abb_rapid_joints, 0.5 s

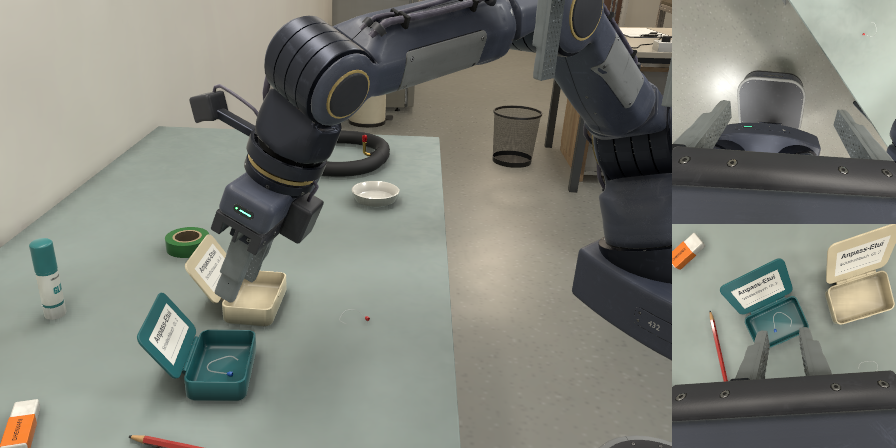R joints -15 57 -23 41 -21 74 64, 693 -260 912, 20 -33 -92, -85 -52 -1, 32. L joints -47 41 -4 45 -12 107 41, 442 -58 1109, 0 0 -100, 0 -100 0, 110. Torso joints 397. Camera 962 236 1227, -56 -71 -42, -79 62 0
T_ROB_R: MoveAbsJ [-14.7,56.9,-22.7,40.7,-21.4,74.3,64.4], vmax, fine, tool0;
T_ROB_R: g_MoveTo 31.9;
T_ROB_L: MoveAbsJ [-46.6,41.2,-4.5,45.4,-12.2,107.0,40.7], vmax, fine, tool0;
T_ROB_L: g_MoveTo 110.0;
Set_torso [397.0];

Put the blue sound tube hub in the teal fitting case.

T_ROB_R: MoveAbsJ [-17.1,52.2,-23.3,46.0,-22.1,74.2,64.7], vmax, fine, tool0;
T_ROB_R: g_MoveTo 45.3;
T_ROB_L: MoveAbsJ [-46.6,41.3,-4.5,45.4,-12.2,107.0,40.7], vmax, fine, tool0;
